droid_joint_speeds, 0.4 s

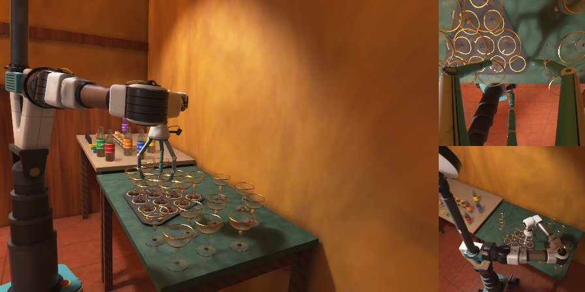R joints 84 83 -83 126 -92 89 0, 354 -318 177, 0 0 -100, -73 -69 0, 103, tips 0 -58 199, 50 29 199, -50 29 199. Torso joints 321. Base. Camera -309 -1207 534, 74 65 -20, 67 -74 7

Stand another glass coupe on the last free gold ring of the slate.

[-0.11, 0.41, 0.04, -0.39, 0.05, -0.13, -0.79, 0.41, 0.000, 0.000, 0.000, 0.000, 0.000, 0.000, 0.000, 0.000, 0.000, 0.000, 0.000, 0.000, 0.000]
